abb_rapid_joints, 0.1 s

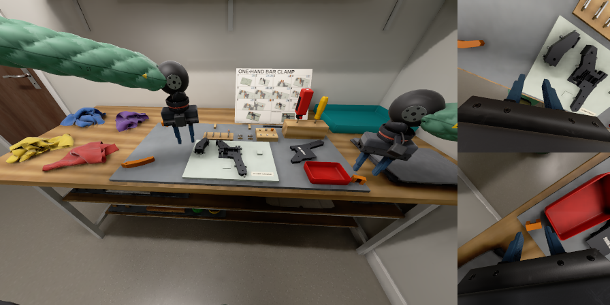R joints 120 83 -112 132 -83 93 -113, 527 -431 75, 0 0 -100, 33 95 0, 43. L joints 132 47 -125 126 -68 73 81, 604 186 120, 0 0 -100, 25 -97 0, 36. Torso joints 485. Base. Head 3 38. Camera 144 2 435, 78 4 -63, 5 -100 0
T_ROB_R: MoveAbsJ [120.0,83.5,-111.8,132.0,-82.6,93.4,-112.8], vmax, fine, tool0;
T_ROB_R: g_MoveTo 43.4;
T_ROB_L: MoveAbsJ [132.4,47.0,-125.3,125.7,-68.5,72.8,81.1], vmax, fine, tool0;
T_ROB_L: g_MoveTo 35.9;
Set_torso [484.7];
Set_base [0.0,0.0,0.0];
Set_head [3.1,38.5];

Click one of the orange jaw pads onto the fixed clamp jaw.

T_ROB_R: MoveAbsJ [119.9,83.5,-112.0,131.9,-82.7,93.3,-113.0], vmax, fine, tool0;
T_ROB_L: MoveAbsJ [131.9,54.0,-123.7,125.1,-70.1,78.6,76.4], vmax, fine, tool0;
Set_base [0.0,0.1,0.0];
